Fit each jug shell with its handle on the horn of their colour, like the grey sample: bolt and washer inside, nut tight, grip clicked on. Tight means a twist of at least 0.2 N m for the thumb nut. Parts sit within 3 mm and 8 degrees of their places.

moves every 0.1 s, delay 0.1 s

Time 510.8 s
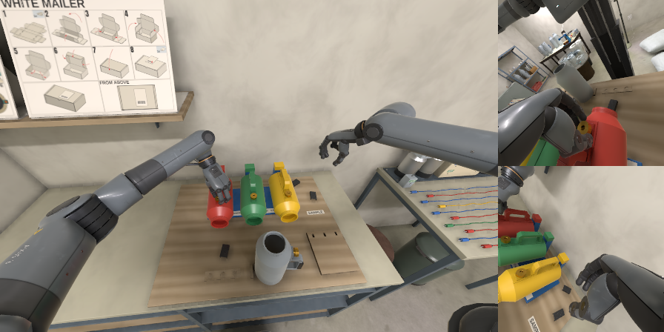C541 R577598369500600500449500586032t517523624i526571624m506571625r487540567e624538266 L474632352500600501416499554025t519474623i525433624m506432624r487459558e412580288 E495541

L499500498500445500500t500498499
L500500498501445500500
R502500500 L502500499501445500500t499501500i500499500m500499500r500501503e473510466
L502500499501446499500t499502501r500501505e486521469
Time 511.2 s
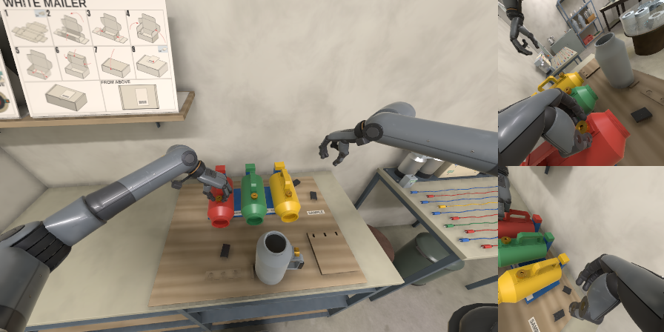C541 R577597369500600500449500586032t517523624i526571624m506571625r487540567e624538266 L474632352499600500403499475023t519472622i525433624m506432624r487459558e398583274 E495541

L502499500501457499500t498499501i500503500m500504500r500501508
L501500499501477499500i500503501
Lt499496500
Lt500501500i500504500m500499500
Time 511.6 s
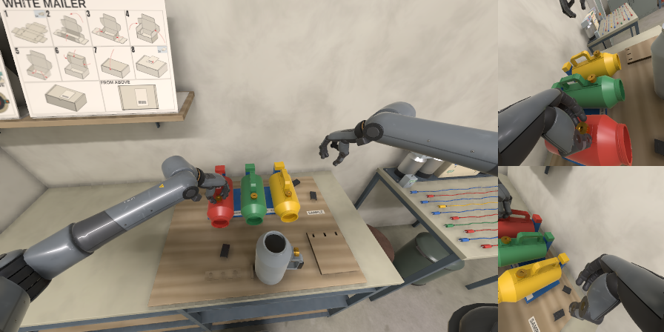C541 R577597369500600500449500586032t517523624i526571624m506571625r487540567e624538266 L474631352500600501427501432021t517473623i525435625m506435624r487460566e396589268 E495541

Lt501493499i500504499m500503499
Lt503472490i499513495m500513494r500499498
Lt505461482i499518492m500519491r500500497
Lt504464483i499517493m500518492
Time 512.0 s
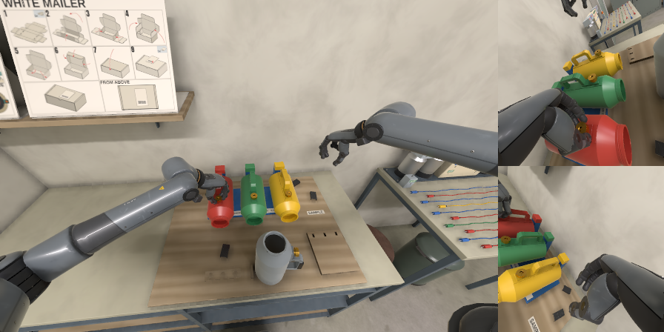C541 R577597369500600500449500586032t517523624i526571624m506571625r487540567e624538266 L474632351500600501427500432016t518470623i525439624m506436624r487460565e396589268 E495541

Li499517494m500519492r500500497
L500499501500504500500t504463482i499518493m500521491r500500497
L500500501500511500500t505459478i498520491m500523489
L500500501500517500500t505458477i498521491m500523488r500500497
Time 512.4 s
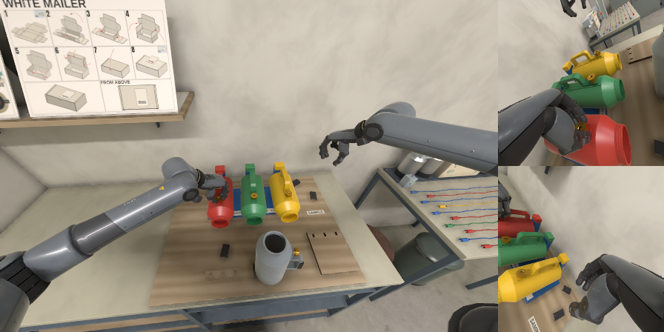C541 R577597369500600500449500586032t517523624i526571624m506571625r487540567e624538266 L474632351500600501424501435015t518469623i525439624m506436624r487460561e396588269 E495541

L500500501500520500500t504459478i498520491m500522489
L500500501500521500500t503462481i499518493m500520490r500499497
L500500501500521500500t502465483i499516493m500519491
L500500501500517500500t501467485i499515494m500517492
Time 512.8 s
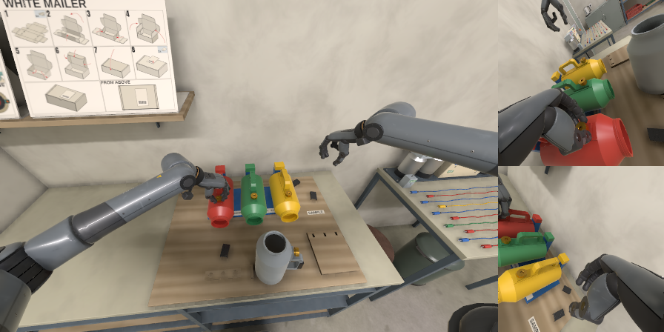C541 R577597369500600500449500586032t517523624i526571624m506571625r487540567e624538266 L474632352500600501409500459014t519469623i525439624m506436624r487459558e398585272 E495541

Lt500469486i499514494r500499499
Lt499470487i499514495m500515493
Lt499471487r500499499
Lr500499499
L501500501499505500500t499470487
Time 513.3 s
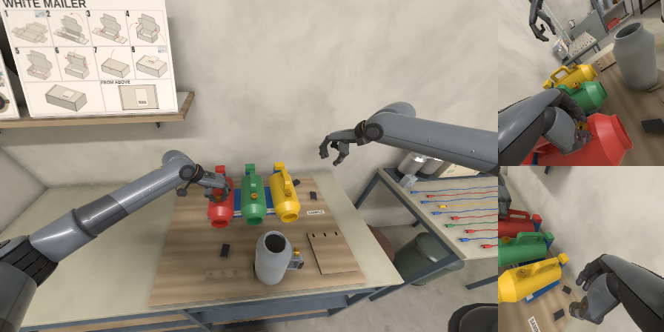C541 R577597369500600500449500586032t517523624i526571624m506571625r487540567e624538266 L474632352500600501405500469015t520469623i525438624m506436624r487458557e398584273 E495541

L501500501499512500500t499469486i499515494m500516492
L500500501500518500500t499467485i499516494m500517492
L501500501500521500500
L501500501500517500500
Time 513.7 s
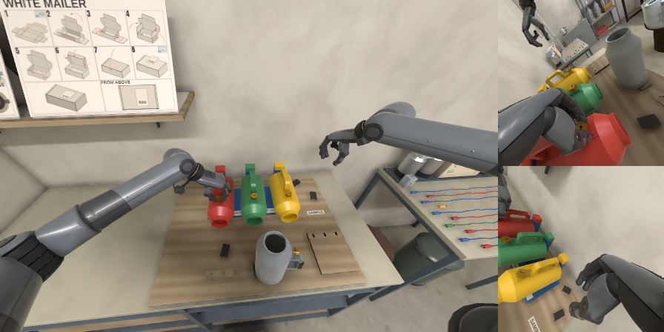C541 R577597369500600500449500586032t517523624i526571624m506571625r487540567e624538266 L474632352500600501401500487015t520469623i525439624m506437624r486457556e401584277 E495541

L501500501500509500500t498467485
L501500501500504500500
hold
hold
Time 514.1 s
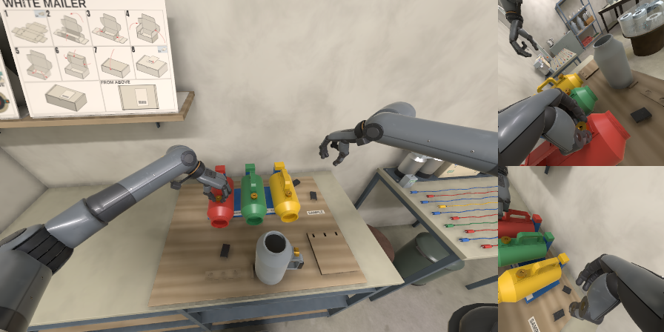C541 R577597369500600500449500586032t517523624i526571624m506571625r487540567e624538266 L474632352500600500400500498015t520469623i525438624m506437624r486457556e402583279 E495541

L501500500500509500500
L501500501500517500500
L501500501500520500500t497468485
L502500500500519500500
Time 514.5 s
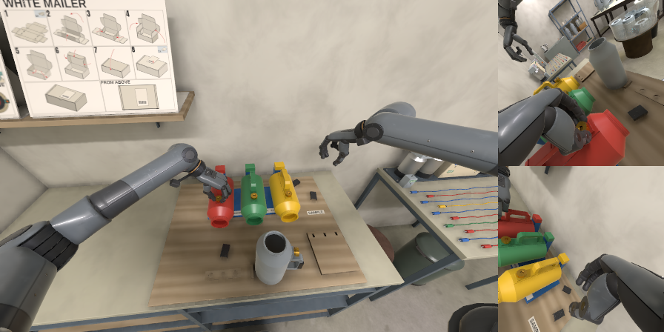C541 R577597369500600500449500586032t517523624i526571624m506571625r487540567e624538266 L474632352500600501401500513015t519469623i525437624m506437624r486457556e406583282 E495541

L502500500500513500500
hold
Lt497468486m500515493
hold
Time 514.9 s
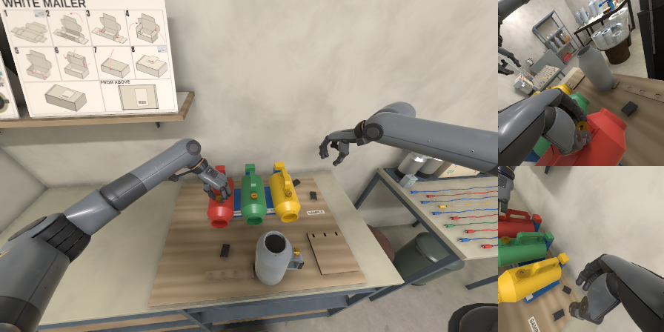C541 R577597369500600500449500586032t517523624i526571624m506571625r487540567e624538266 L474632352500600501404500527015t519469623i525437624m506438624r486457556e408582284 E495541

Lt497475490i499513495m500511495
Lt498491498i500504499m500504499
Lt500501500i500499500m500499500
L501500499t500501500i500499500
Lt500501499i500498500m500498500
Lt499501499i500498500m500498500
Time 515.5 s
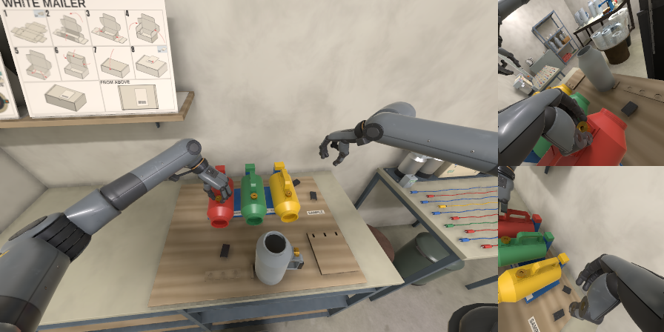C541 R577597369500600500449500586032t517523624i526571624m506571625r487540567e624538266 L474632352500600501404500527020t520473623i525436625m506436624r486457556e408582284 E495541

Lt499502499i500497500m500496500
Lt499502500
L500500500500497500500t500502500i500498500m500499500
L500500500500483500500t500501500
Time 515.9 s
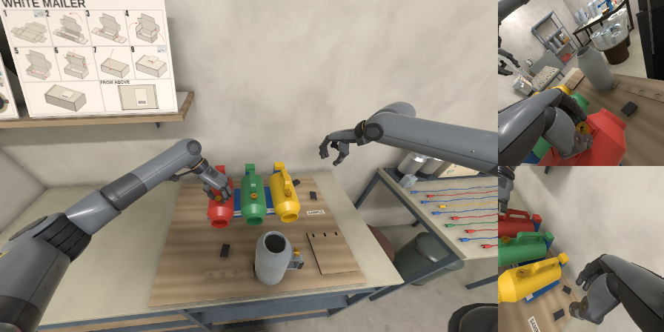C541 R577597369500600500449500586032t517523624i526571624m506571625r487540567e624538266 L474632352500600501403500526026t519475623i525432625m506432624r486457556e408582284 E495541

R499500500 L499500499500467501500
L499500498500459500500t500499500
L499499498501458500500t499500500m500499500r500501504
L500500499501458500500t499500501r500501505
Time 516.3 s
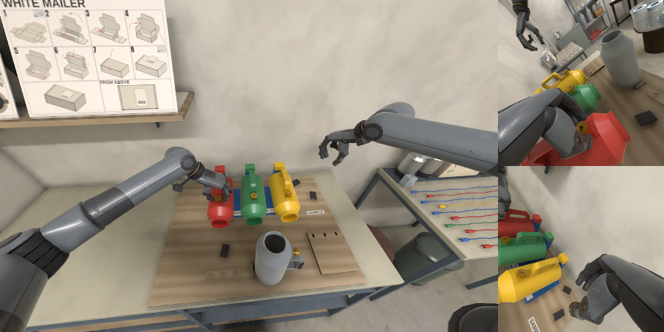C541 R577597369500600500449500586032t517523624i526571624m506571625r487540567e624538266 L474632352499600500404499472026t519475623i525432625m506433624r486458557e399584274 E495541

R501500500 L502500500500461499500t498500501i500502500m500502501r500502510
R502500500 L502500501500476499500t499494501i500505500m500499501
L500500501501491500500t499495500m500499500
R500500500 Lt500495500i500505500
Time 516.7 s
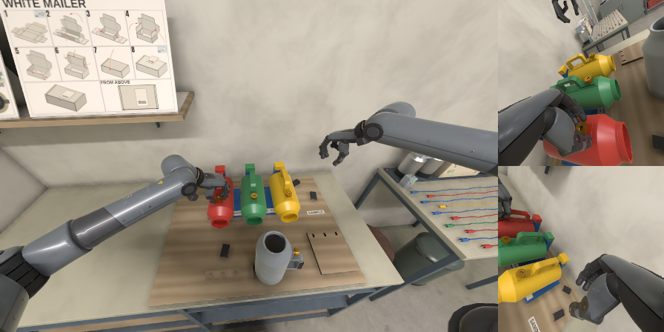C541 R577597369500600500449500586032t517523624i526571624m506571625r487540567e624538266 L474631352500600501421500439022t517473624i525436625m506432625r487460566e396587269 E495541

L499501500500500500500t500495499i500502500m500504499
Lt502477492i499510496m500513496r500500498
L500500500t505462482i498519492m500520492r500500497
Lt506455475i498524489m500522489
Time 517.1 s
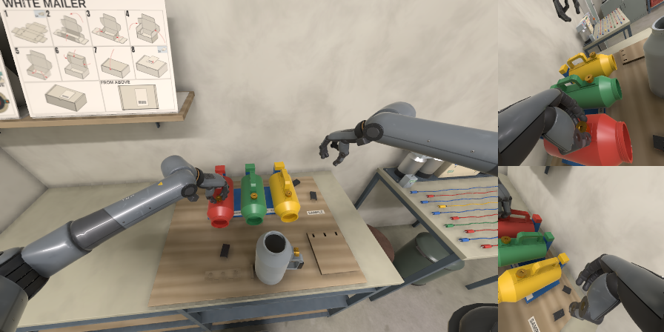C541 R577597369500600500449500586032t517523624i526571624m506571625r487540567e624538266 L474632352500600501421500439016t517469623i525437624m506436624r487459565e396587269 E495541

Lt505461480i498520492m500519491r500500497
L500499501500502500500t506456474i498523489m500523488r500500497
L500499501500508500500t506454472i498524489m500524488
L500500502500515500500t506457475i498523490m500523489r500500497
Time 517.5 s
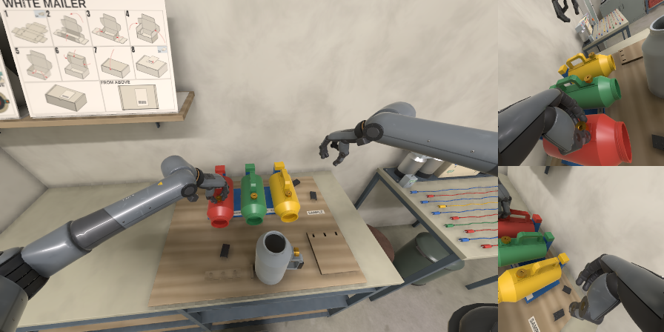C541 R577597369500600500449500586032t517523624i526571624m506571625r487540567e624538266 L474632351500600501418500442015t518468623i525438624m506436624r487459562e396586269 E495541

L500500502500519500500t505460478i498521491m500521490
L500499502500519500500t503462480i498520492m500519491r500500497
L500499501500513500500t501465482i498519492m500517491r500499497
Lt500467484m500516493
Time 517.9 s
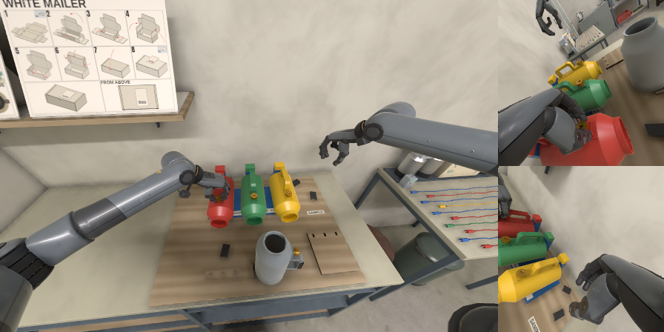C541 R577597369500600500449500586032t517523624i526571624m506571625r487540567e624538266 L474632352500600501407500463015t520468623i525436624m506437623r487459558e397584272 E495541

Lt499468485i499519492m500515493
Lt499469486i499518493m500514494r500499499
Lt498477491i499514495m500511495
Lt499492498i500505499m500504499
Lt500501500i500499500m500499500r500501501
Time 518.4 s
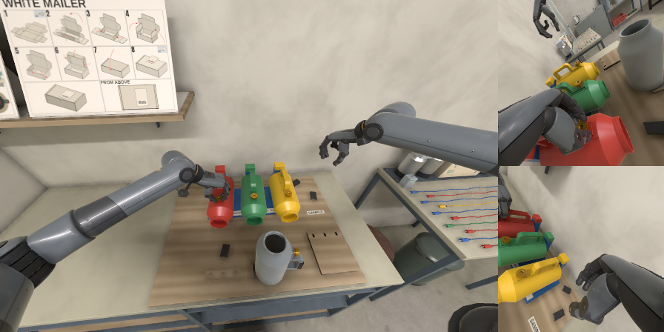C541 R577597369500600500449500586032t517523624i526571624m506571625r487540567e624538266 L474632352500600501407500464016t520469623i525436624m506437624r486458556e397584273 E495541

Li500499500
Lt500501500i500498500m500498500
Lt500501500i500498500m500498500
Lt500503500i500496500m500496500
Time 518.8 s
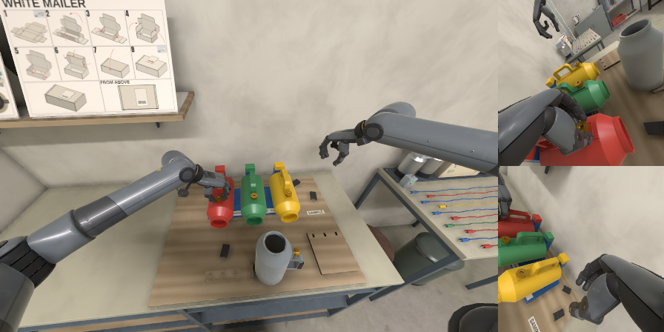C541 R577597369500600500449500586032t517523624i526571624m506571625r487540567e624538266 L474631352500600501407500464021t521472623i525434625m506434624r487459557e397584273 E495541

Lt500503499i500498500
L500501500500498500500m500498500
L500501500500484500500t499502500m500501500r500501503
L500500500500472500500t496499501i500502500r500501509
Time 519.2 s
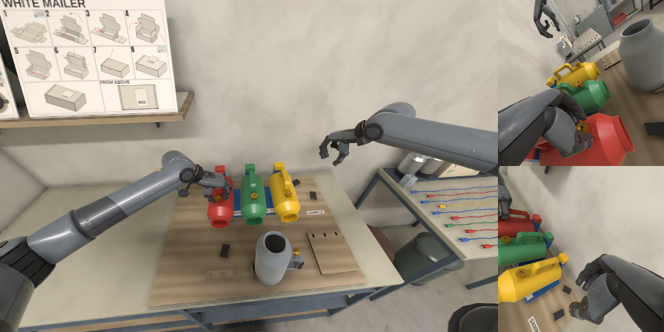C541 R577597369500600500449500586032t517523624i526571624m506571625r487540567e624538266 L474632352500600501411500455027t520475623i525431625m506431624r487459558e397585271 E495541

L500499499500478500500t496493501i500505500m500504501
Lt498497500r500500506
Lt499500500i500505500m500504500
L500500501500500500500t500499500i500501500m500501500
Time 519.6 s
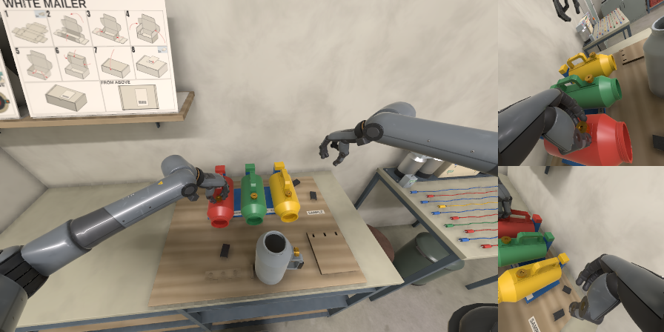C541 R577597369500600500449500586032t517523624i526571624m506571625r487540567e624538266 L474631352500600501421500439021t517473624i525436625m506435625r487460567e396586269 E495541

Lt502478493i499509497m500510496r500500499
L499500500t505459482i499518493m500518492r500500497
Lt506458479i498519492m500519490
Lt507456477i498521491m500521489r500500497
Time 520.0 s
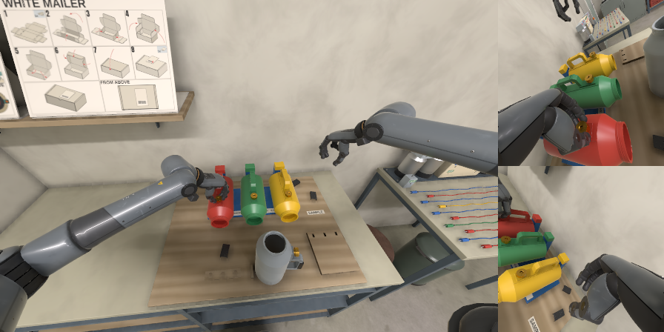C541 R577597369500600500449500586032t517523624i526571624m506571625r487540567e624538266 L474632352500600501421500439016t516469623i525437624m506436624r487460564e396586269 E495541

L500500501500501500500t508454472i498524489m500523487r500500497
L500499501500508500500t508456475i498523490m500522488r500500497
L500499501500515500500t507459478i498520491m500520489r500500497
L500500501500519500500t506463482i498519493m500518491r500500497
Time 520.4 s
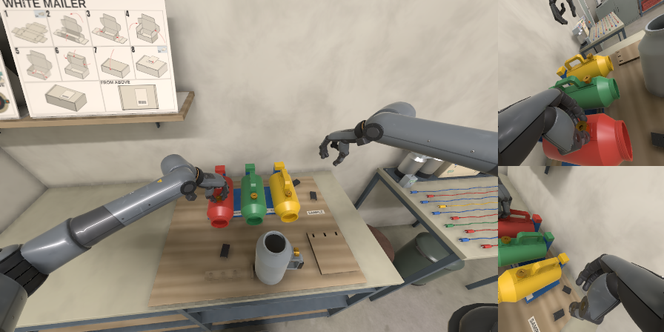C541 R577597369500600500449500586032t517523624i526571624m506571625r487540567e624538266 L474632352500600501415500448015t517468623i525437624m506437624r487460561e396585270 E495541

L500499501500519500500t504466484i499518493m500517492
L501499501500512500500t503468486i499517494m500515493r500499498
L501499500500505500500t501470487m500514494r500499498
Lt500471487i499517494m500513494
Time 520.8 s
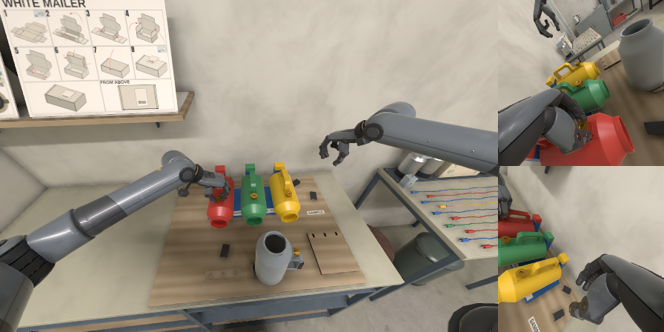C541 R577597369500600500449500586032t517523624i526571624m506571625r487540567e624538266 L474632352500600501407500464015t520468623i525436625m506437624r487459558e397584273 E495541

Lt499472488i499516494m500512494r500499499
L501500500500501500500
L501500500500508500500t499470487i499518494m500513494r500498499
L501499500500515500500t499468486i499518493m500514493
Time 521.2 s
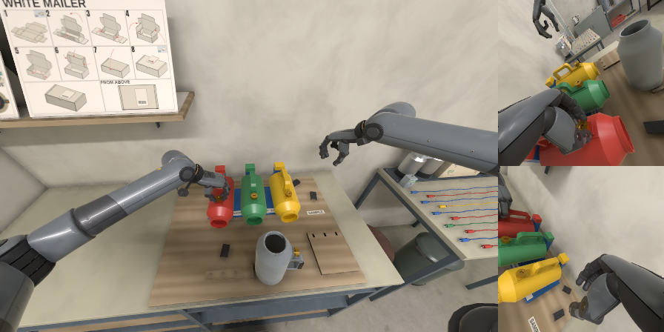C541 R577597369500600500449500586032t517523624i526571624m506571625r487540567e624538266 L474632352500600501405500468015t520468623i525435625m506437624r487458557e398584274 E495541

L501499500500512500500t499467485i498519493m500515493
hold
hold
hold
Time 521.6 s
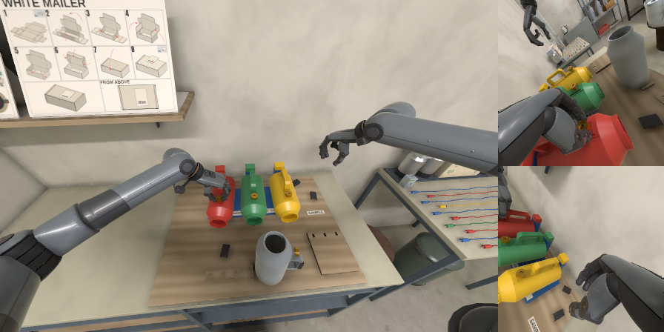C541 R577597369500600500449500586032t517523624i526571624m506571625r487540567e624538266 L474632352500600501403500478015t520468623i525435625m506438624r486457556e399583275 E495541

L500500500500509500500t498468485m500514493
L501500500500516500500
L501500500500512500500
hold
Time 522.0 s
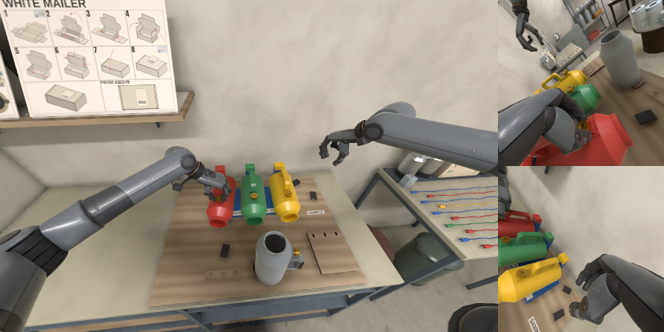C541 R577597369500600500449500586032t517523624i526571624m506571625r487540567e624538266 L474632352500600501400500491015t521468623i525435625m506438623r486457556e401583278 E495541

Lt496467485i498520492m500513494
hold
L501500500500503500500
L501500500500510500500t495467485
L501500500500515499500e508495510
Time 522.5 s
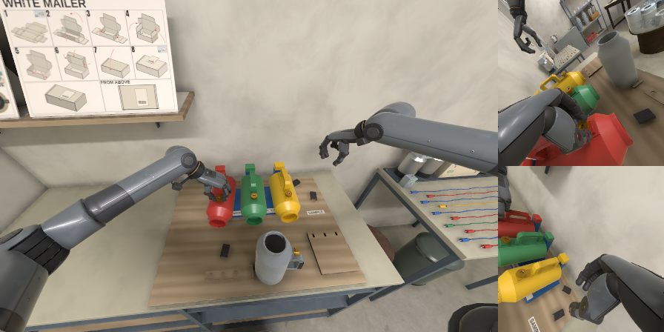C541 R577597369500600500449500586032t517523624i526571624m506571625r487540567e624538266 L474632352499600501400500494015t521468623i525435625m506438623r486457556e402583279 E495541

L501500500500512499500
Lt499467484i498522492
Lt508469487i498524491m500512495
Lt514477490i498519494
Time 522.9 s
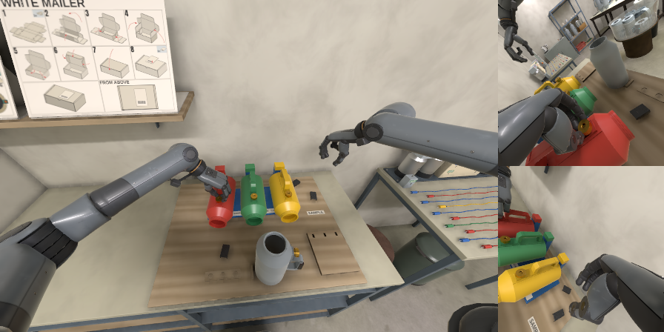C542 R577598369500600500449500586032t517523624i526571624m506571625r487540567e624538265 L474632352501600501400501507000t507453617i525440623m506446620r486457556e404581280 E495541

R498498497 L495500496t510489496i499506499m500509497
R497499500 Lt506517507i501486506m500497502r500502505
Lt503517507r501503510
Lt503516506
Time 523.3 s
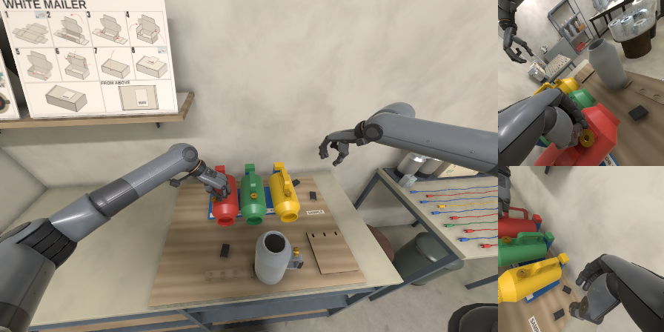C541 R577597370500600500449500586032t517523624i526571624m506571625r487540567e624538267 L474631352501600501400501507000t513451618i524451620m506441624r487458559e404581281 E495541

L499503501t504515505
Lt504515505r500500502
R499499499 L498504499t503514504
Lt502515504
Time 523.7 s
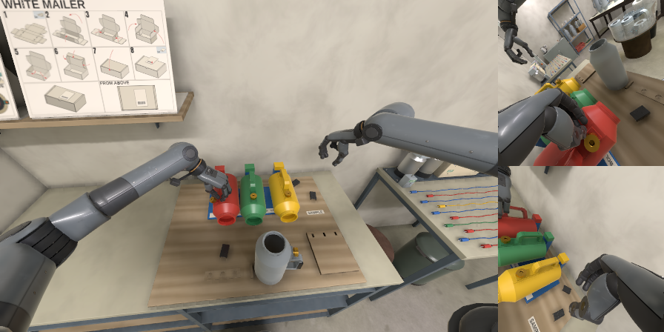C541 R576598370500600500449500586032t517523624i526571624m506571625r487540567e624538266 L474631352501600502400501507001t516458621i525441624m506440624r487460566e403581281 E495541

R499500500 Lt503516504
Lt503517504i500497501
R499499500 L499500500500500500500t503518505
Lt503518505i500496502
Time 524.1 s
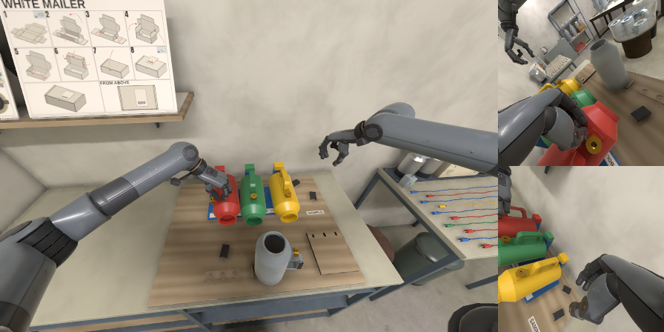C541 R577598369500600500449500586032t517523624i526571624m506571625r487540567e624538266 L475630352501600502400501508004t517461622i525442624m506440624r487460567e403581281 E495541

Lt502517504i500495502
Lt500511502
R499500500 Li501494501
Lt500510501i501493502
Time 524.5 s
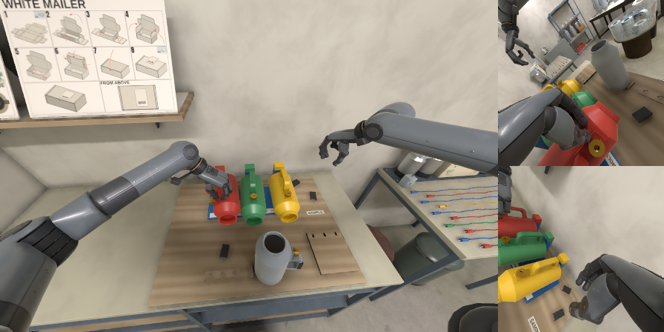C541 R577597369500600500449500586032t517523624i526571624m506571625r487540567e624538266 L475630353501600502400501508009t518467624i524442624m506440624r487460567e404581281 E495541

L497504500i501492502
L499504500t499510501
L500503500t499511501
L501503500i501494501
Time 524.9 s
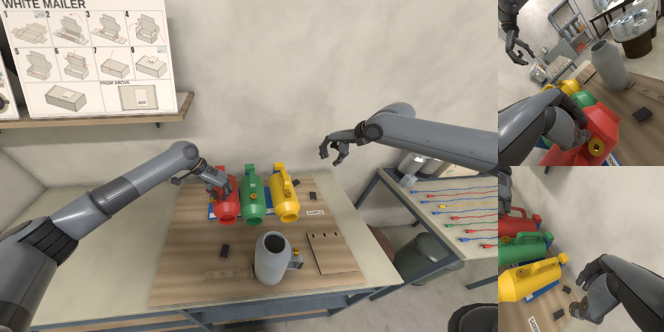C541 R577598369500600500449500586032t517523624i526571624m506571625r487540567e624538266 L476630353501600502400501508011t518467624i525439625m506440624r487460567e404581282 E495541

L502503500t498510501
L503503500
L503503501
L503503501t498505501i500501500
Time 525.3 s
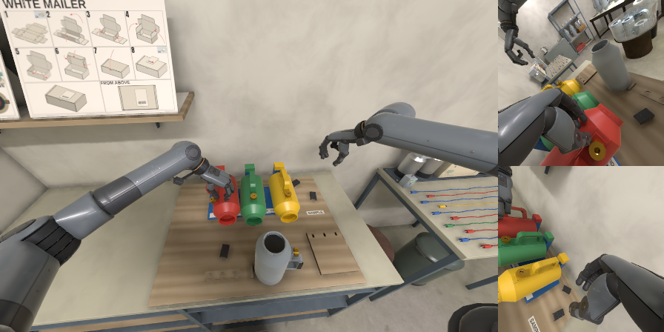C541 R577598369500600500449500586032t517523624i526571624m506571625r487540567e624538266 L478630353501600502400501508018t517472624i525435626m506440624r487460567e405581282 E495541

L503503501t499502501i500503500
R500500500 L504504502t499501500i500504499
L504504502t499500500i500504499
L504503501t499499500
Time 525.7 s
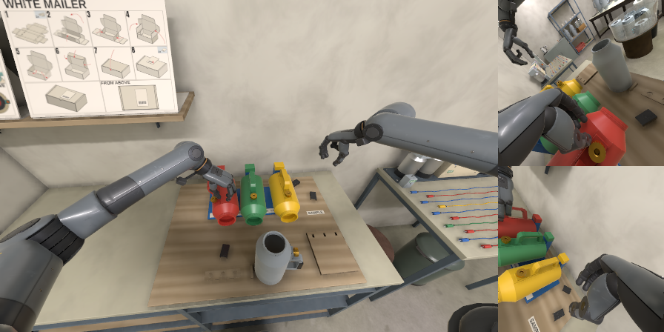C541 R577597369500600500449500586032t517523624i526571624m506571625r487540567e624538266 L480630353501600502400500508016t516472624i525438625m506440624r487460567e406582283 E495541

L503502501t500499500
R499500501 L503502501t500499500
L504501500t500499500
L505500500t501498500
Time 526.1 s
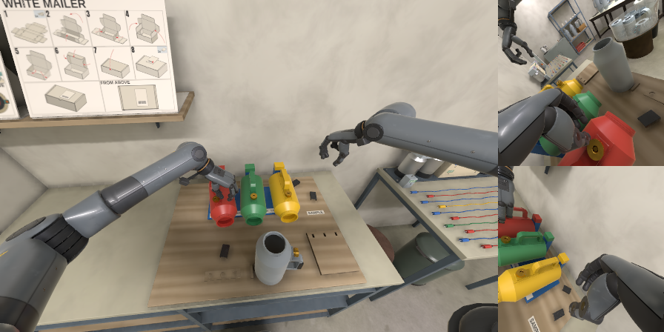C541 R577598369500600500449500586032t517523624i526571624m506571625r487540567e624538266 L481631353501600502400501507014t516470624i525439625m506440624r487460567e408582284 E495541

L505499500t501497500
L505498500
L504495500
L503492500
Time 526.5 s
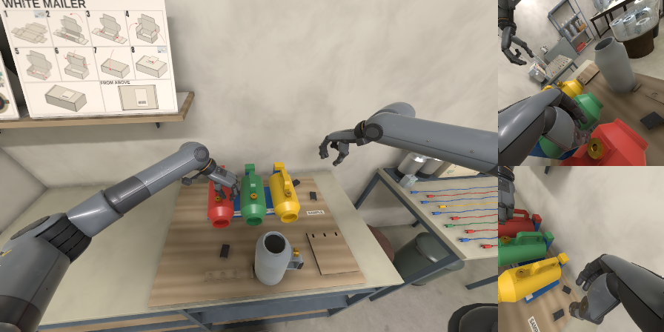C541 R577598369500600500449500586032t517523624i526571624m506571625r487540567e624538266 L483630353501600502400501507011t517467624i525439625m506440624r487460567e408582284 E495541

L502489500
L501486500
L498485500
L495487500
